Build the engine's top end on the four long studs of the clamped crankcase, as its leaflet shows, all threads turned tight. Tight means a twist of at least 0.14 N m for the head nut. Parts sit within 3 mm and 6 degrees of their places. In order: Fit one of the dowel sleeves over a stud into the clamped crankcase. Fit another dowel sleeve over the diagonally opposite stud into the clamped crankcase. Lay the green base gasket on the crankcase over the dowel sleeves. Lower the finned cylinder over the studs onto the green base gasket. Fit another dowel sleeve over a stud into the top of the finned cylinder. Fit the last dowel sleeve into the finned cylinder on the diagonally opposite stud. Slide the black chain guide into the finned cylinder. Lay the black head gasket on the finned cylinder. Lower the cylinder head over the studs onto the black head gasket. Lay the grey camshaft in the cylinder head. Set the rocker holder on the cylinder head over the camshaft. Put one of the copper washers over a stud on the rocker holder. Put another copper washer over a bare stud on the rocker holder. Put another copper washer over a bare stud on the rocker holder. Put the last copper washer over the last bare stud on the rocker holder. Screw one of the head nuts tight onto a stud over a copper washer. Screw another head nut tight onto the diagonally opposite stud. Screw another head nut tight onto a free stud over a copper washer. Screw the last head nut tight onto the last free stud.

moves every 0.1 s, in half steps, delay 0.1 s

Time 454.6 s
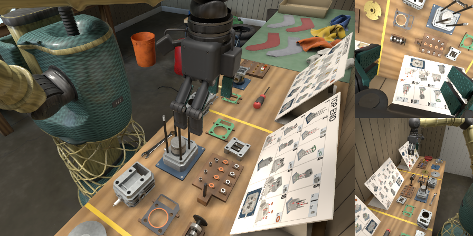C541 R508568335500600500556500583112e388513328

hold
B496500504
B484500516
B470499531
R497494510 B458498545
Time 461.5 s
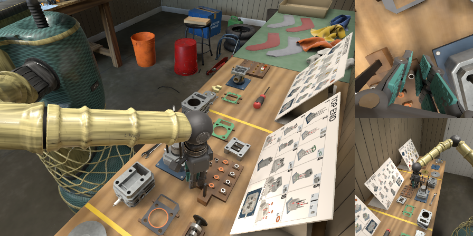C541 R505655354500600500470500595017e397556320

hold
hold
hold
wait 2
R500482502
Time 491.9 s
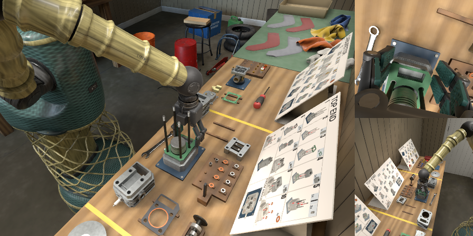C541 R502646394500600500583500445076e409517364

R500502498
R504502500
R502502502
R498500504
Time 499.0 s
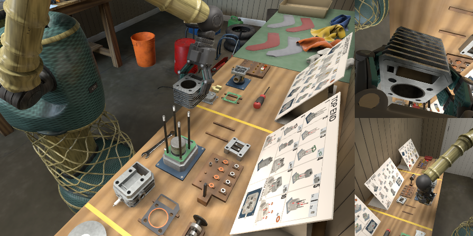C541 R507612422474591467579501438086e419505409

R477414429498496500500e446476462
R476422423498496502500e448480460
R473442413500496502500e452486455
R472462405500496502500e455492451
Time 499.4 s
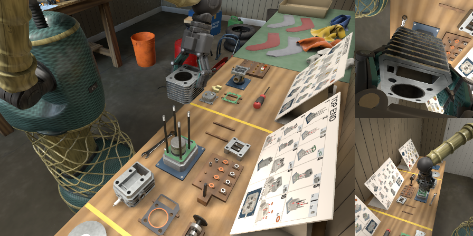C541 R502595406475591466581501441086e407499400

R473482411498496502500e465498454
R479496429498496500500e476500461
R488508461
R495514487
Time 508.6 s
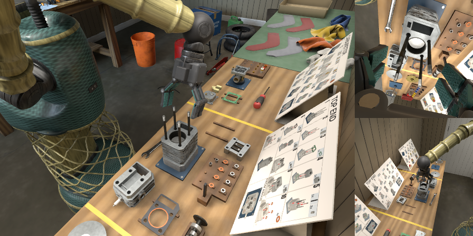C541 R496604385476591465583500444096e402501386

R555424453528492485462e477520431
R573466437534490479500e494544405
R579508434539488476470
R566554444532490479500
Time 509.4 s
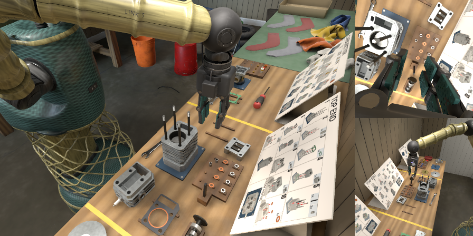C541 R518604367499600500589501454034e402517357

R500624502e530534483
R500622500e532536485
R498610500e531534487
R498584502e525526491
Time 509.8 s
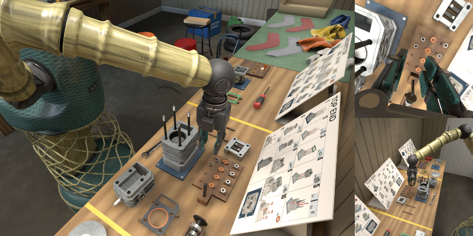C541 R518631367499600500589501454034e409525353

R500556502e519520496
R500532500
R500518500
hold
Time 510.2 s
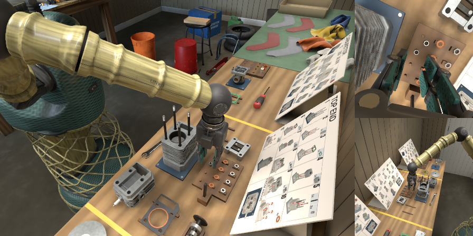C541 R518645367499600500589501454034e413530352

hold
hold
R500510502500504500491
R500522502500506500484
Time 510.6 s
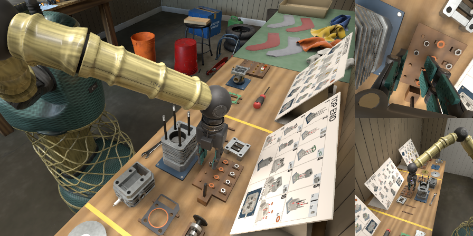C541 R518646367499600500589500454034e413530352

R500530502500506500500
R500532502500506500500
R500528502e511512495
R500520500
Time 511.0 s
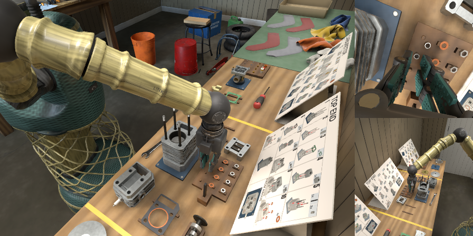C541 R518652368499600500587501450018e416531353

R500510500
R500504500
R500500502
R500500500500500500490
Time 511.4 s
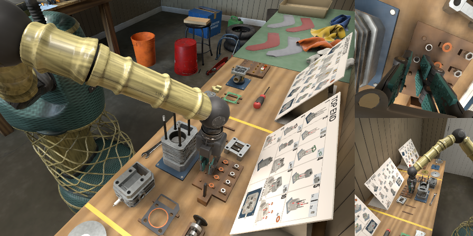C541 R518655368499600500586500450018e417533352

hold
hold
R500498502
hold
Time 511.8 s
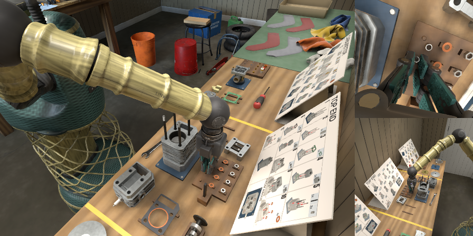C541 R518655368499600500586500450010e417533352

hold
hold
R500480502
R498456502
R493422505e468470503
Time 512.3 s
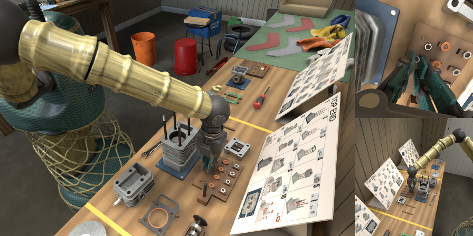C541 R518652368499600500586500450010e417532353

R489398509500498500500e455462503
R483384510500496500500e449456507
R481380512500494500500e447456509
R480376514500494502500e449458511
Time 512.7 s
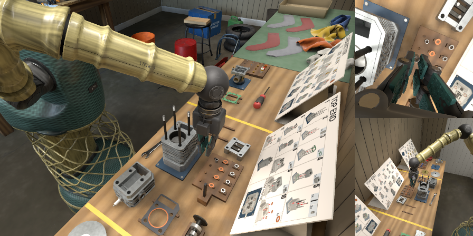C541 R515630369500600500587500452010e407524354

R478378514500494502500e453462511
R472380517500492502500e448462513
R461390526500490502500e445462510
R435422542500484502500e433466503
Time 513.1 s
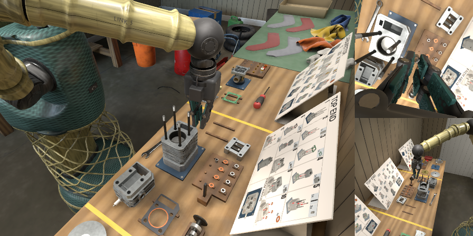C541 R509603373500600500590500457010e396515356

R416460556500478502500e424472494
R416488552500478502500e435484491
R435504542502482502500
R465518525502490502500
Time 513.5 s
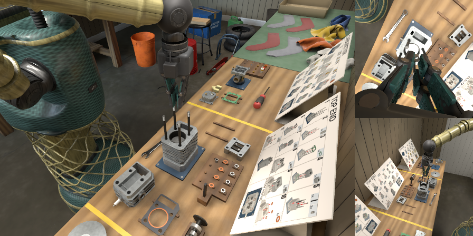C541 R492595383500600499595500470010e381509355

R487524509
R498520502
R500510500
R500504502
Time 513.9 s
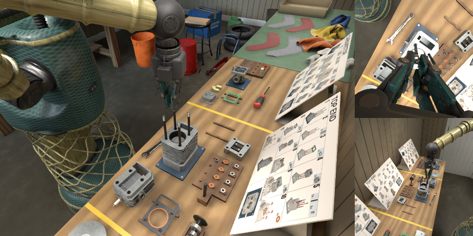C541 R490599385499600500596501473010e378508355

hold
R502500500500498500500
hold
hold
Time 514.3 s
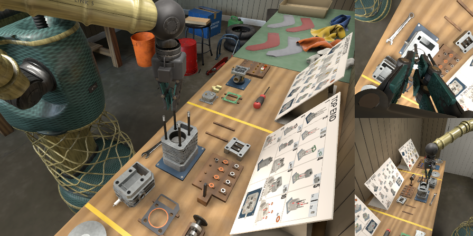C541 R490600385499600500596501474010e378509355

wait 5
R500502502
R502506502
R502510500
R500510500
R500508500
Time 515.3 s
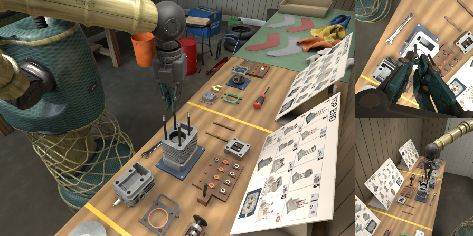C541 R490601385499600500596501474010e379509354

R500508502e503504494
R500508502e503506492
hold
hold
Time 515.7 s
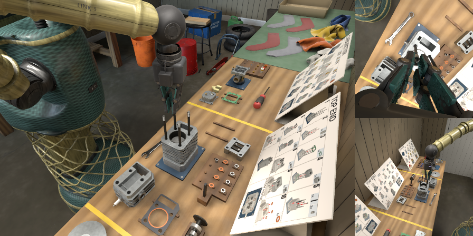C541 R490603385499600500596501474010e379510354

hold
R500514500
R500532500
R500550502
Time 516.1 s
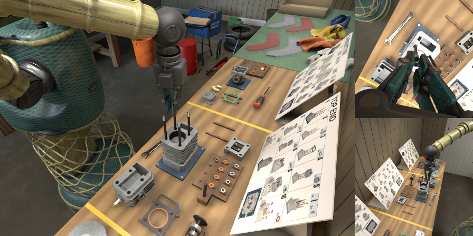C541 R490605385499600500596501474010e380510353

R502560502e521514492
R502564502e523518488
R500564500e523516492
R500554500e521512494
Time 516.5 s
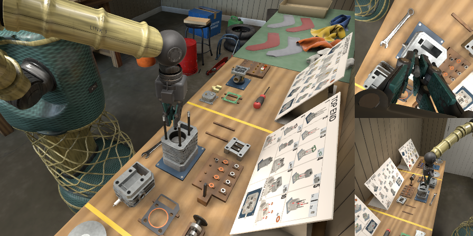C541 R490618385499600500597501474010e384513352

R500540500e517508496
R500526500e510506497
R500516500
hold
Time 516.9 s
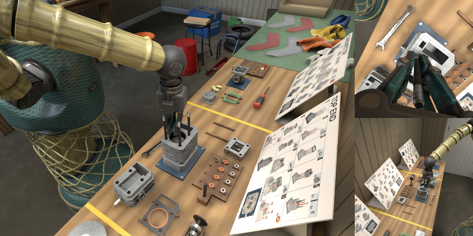C541 R490626385499600500597501474010e388514351

hold
hold
R500500500500500500507
hold
hold
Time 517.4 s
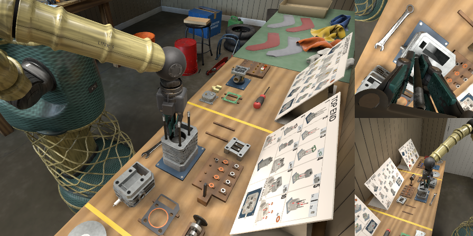C541 R490627385499600500597501474015e388515351

hold
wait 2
R500478502
R500454502
R500424502e471484505
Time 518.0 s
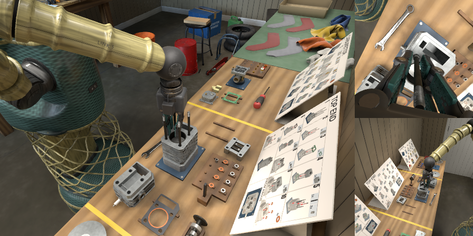C541 R490625385499600500596501474017e387514351

R502400500e465484506
R508390499500492500500e469486505
R516396498502480500504e484496498
R537434492506458501500e514520479
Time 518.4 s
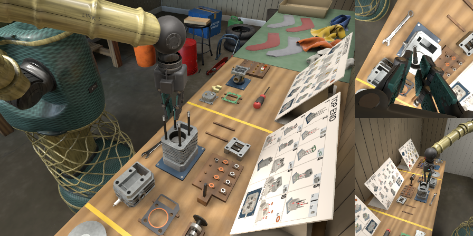C541 R490605385500600500597500476017e380511353

R556476484508438501508e544544464
R564502480510428501500e560556462
R562506482510428503503e563558470
R560504484508428503500e569556479
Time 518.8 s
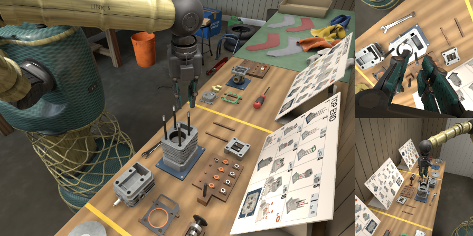C541 R501596382498600505598501518025e387518347

R562508484508428503503e572554487
R564520484508428505500e575554494
R560536484508428505500e578556500
R552568487506438505500e572558499
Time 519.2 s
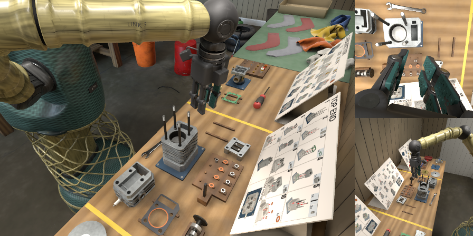C541 R514598379491599509575501567031e403530344

R541598490504452504500e563560496
R523618492502474502500e543554488
R506624497500492500503e526546483
R498620500e518542482
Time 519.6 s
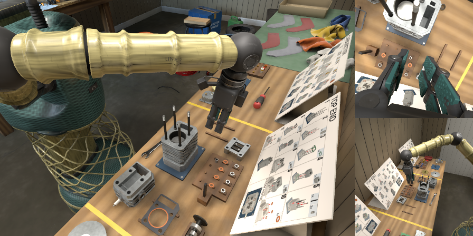C541 R523617376484598508546500589031e416543343

R500610502e518540486
R500588502e515534489
R500558500e509522493
R498532502e504512496
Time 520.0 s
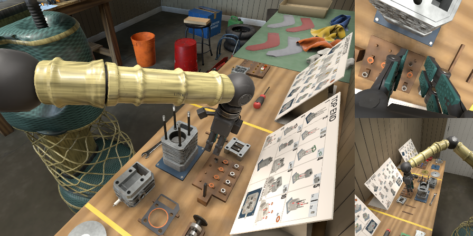C541 R523641376484598508546500589034e421551340

R498516502e502506498
Re500504498
R500500500
hold
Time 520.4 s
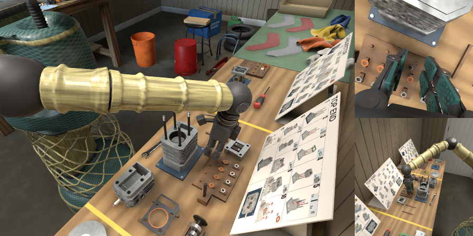C541 R523646376484598508546500589034e421553340

hold
R500510500500500500491
R500522500500500500484
R500530500
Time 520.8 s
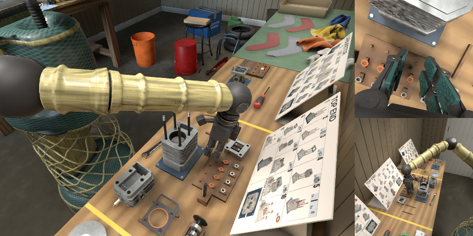C541 R523647376484598508546500589028e422554340

R500530500
R500526500
R500520500
R500512500
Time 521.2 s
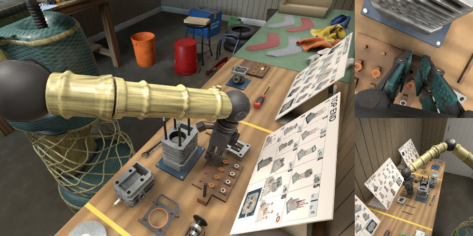C541 R523653376484598508546500589018e423556340

hold
hold
R500498502500500500490
hold
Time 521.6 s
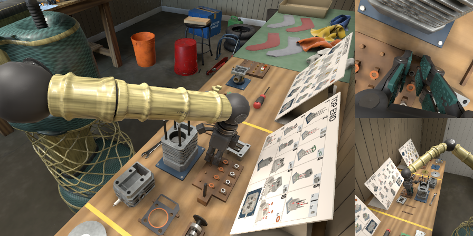C541 R523655376484598508546500589018e423556340

hold
R500500500
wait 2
R500482500e496498498
R500460502e490488499
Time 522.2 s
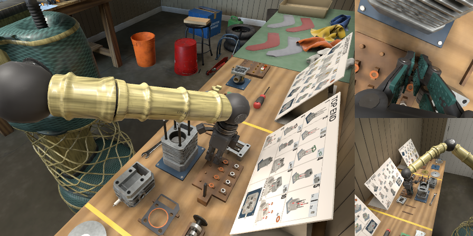C541 R523655376484598508546500589010e423556340

R496432502e484474502
R494412501e478464504
R492394499498502500500e475458507
R492388499e473456509
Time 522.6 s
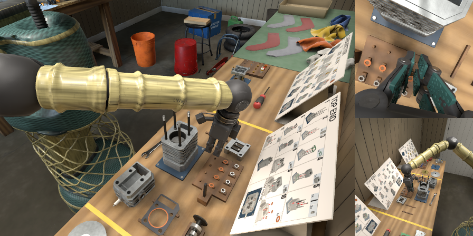C541 R522641376485598508546500589010e420551340

R490384501e475456511
R490384501500502502500e474456513
R488386499e476460514
R482390498500504502500e473460511
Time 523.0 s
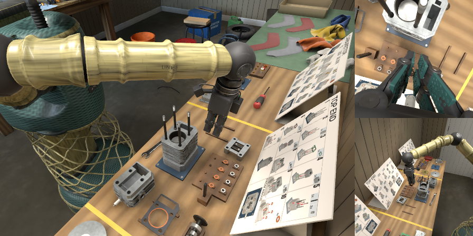C541 R520616376485599508548500588010e414542342

R456404495502508500500e450460497
R426426492500514500500e426464480
R405462488500518500500e411478467
R401494488500520502500e406490458
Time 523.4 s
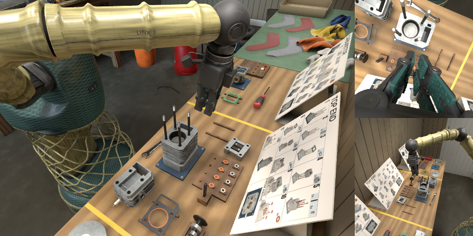C541 R511595374486599509553500585010e402533341

R419512490502516502500
R444518494502510502500
R472522499500506502500
R492520499
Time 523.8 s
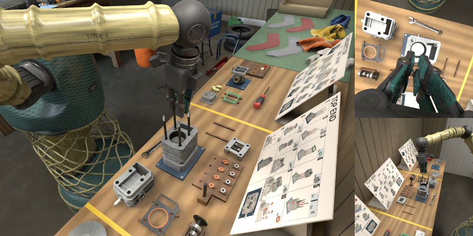C541 R493596372487598511562500578010e386532333

R500514500
R500510502
R500504502
hold
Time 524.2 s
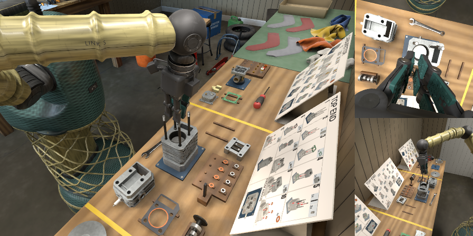C541 R492599372486598511563500577010e385532332

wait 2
R500502502
R500506502
R500508500
R500508500
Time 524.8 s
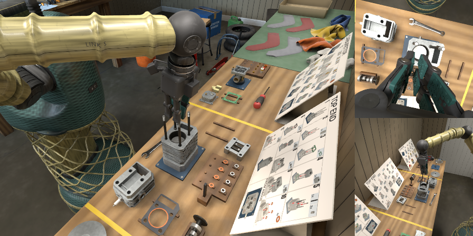C541 R492600372486598511563500577010e385533332

R500508502
R500508502
R500506500
hold
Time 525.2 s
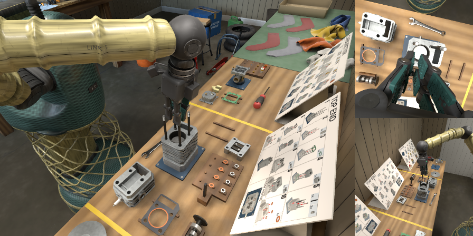C541 R492602372486598511563500577010e385533332

R500500502
hold
hold
R502518500500500502500e507512493
R502540500502500504500
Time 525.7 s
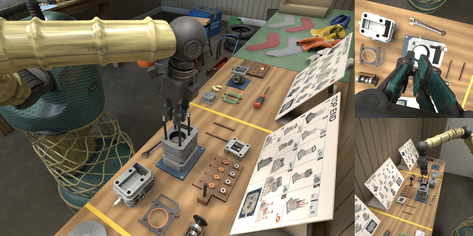C541 R492603372486598511563500577010e385533332

R502562500501500506500
R502570502501500506500
R502570502501500506500e523528490
R502566500502500504500
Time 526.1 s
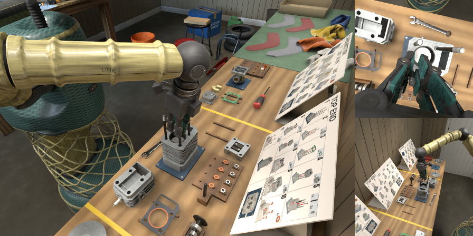C541 R492616372481598512563503577010e389537331

R502548500
R500526502
R498514504498500496500
R500510502499500492500
